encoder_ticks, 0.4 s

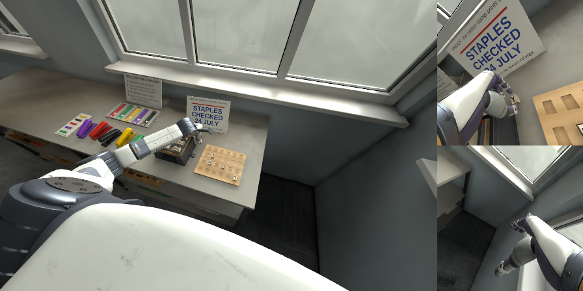R joints 16 141 -51 130 -40 8 158, 346 -471 304, 0 0 -100, 100 0 0, 96, tips 15 -12 123, 21 106 124, 4 106 125, -13 107 122, -28 104 102. L joints 24 46 -40 94 22 -62 53, 572 329 28, 0 0 -100, -97 -26 0, 17, tips 15 -25 124, 15 -69 126, 6 -44 74, -10 -40 66, -22 -39 60. Torso joints 752. Base. Head 22 53. Camera 119 28 675, 56 23 -80, 38 -93 0
2234,3650,1463,3531,1596,2143,3851,96,15,-12,123,21,106,124,4,106,125,-13,107,122,-28,104,102,2323,2576,1593,3122,2295,1347,2654,17,15,-25,124,15,-69,126,6,-44,74,-10,-40,66,-22,-39,60,752,0,0,2048,2299,2652

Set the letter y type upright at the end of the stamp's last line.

2234,3650,1463,3531,1596,2143,3851,96,15,-12,123,21,106,124,4,106,125,-13,107,122,-28,104,102,2319,2572,1591,3114,2288,1357,2654,15,15,-27,124,15,-66,126,6,-44,73,-10,-40,66,-21,-39,60,752,0,0,2048,2299,2652
